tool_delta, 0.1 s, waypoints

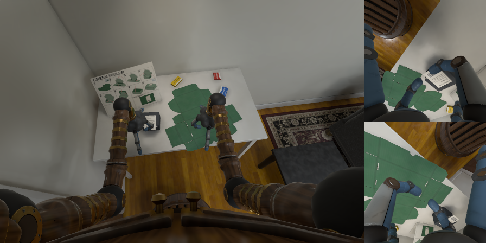R 129 979 490, -14 99 -1, -99 -14 -6, 30, tips 0 -26 163, 146 0 157, 0 24 163, -146 0 157. L -245 979 469, 14 99 1, -99 14 -6, 30, tips 0 26 163, 146 0 158, 0 -24 163, -145 0 159. Base. Camera 1140, 0 88 48, 100 0 0

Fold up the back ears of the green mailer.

R500500500500500500494t500502500i499500500m500500499r501500500 L500500500500500499494t500498500i501500500m500501500r498500498
